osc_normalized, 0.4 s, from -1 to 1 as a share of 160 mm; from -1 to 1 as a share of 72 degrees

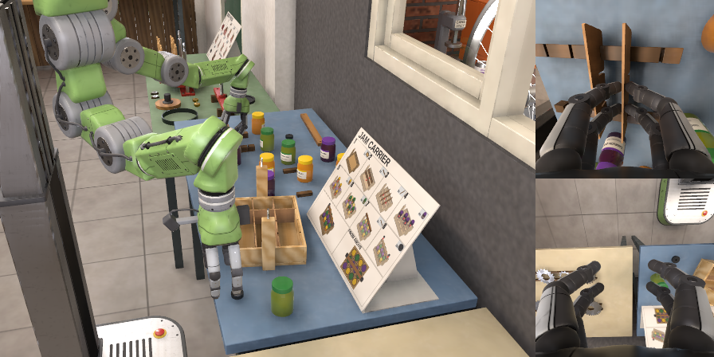R 296 -568 240, 0 0 -100, 0 100 0, 66, tips 18 -41 147, 18 41 147, -18 41 147, -18 -41 147. L 490 464 47, -17 -1 -99, 99 1 -17, 3, tips 19 8 147, 18 -11 146, -18 -9 148, -18 8 147. Base. Camera 209 -1306 841, 20 85 -48, 97 -23 -1

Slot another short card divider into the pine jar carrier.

[0.000, 0.000, 0.000, 0.000, 0.000, 0.000, -0.05, 0.000, 0.000, 0.000, 0.000, 0.000, 0.000, 0.000, 0.000, 0.000, 0.000, 0.000, 0.000, 0.000, 0.005, 0.028, 0.000, 0.000, 0.000, 1.00, 0.000, -0.059, -0.033, 0.000, 0.077, -0.042, 0.000, 0.086, -0.048, 0.000, -0.088, -0.049, 0.000, 0.000, 0.000]
